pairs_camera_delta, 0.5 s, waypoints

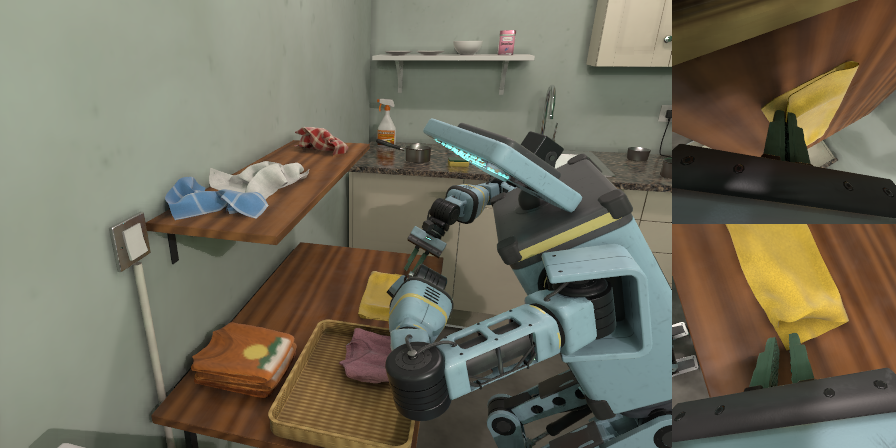R 231 139 1430, -52 85 -5, -84 -50 23, 14. L 167 229 1221, -18 45 87, -70 -68 21, 2. Base. Camera 1491, -1 -93 -37

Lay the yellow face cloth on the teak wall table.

R: position x=+17 y=-53 z=+10 | L: position x=+0 y=+0 z=+0 rotation rx=+0.1 ry=+0.0 rz=+0.0 grip=-2 | base forward=+0 left=+0 turn_left=+0.0
